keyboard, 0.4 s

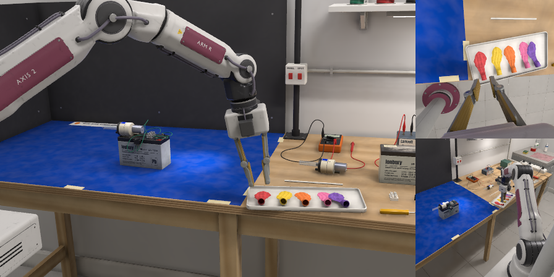R 113 452 1174, 18 98 1, 98 -18 -12, 28. Camera 1310, -1 28 96, 100 3 0

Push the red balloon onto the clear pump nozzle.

> d4 f35 s1 j1
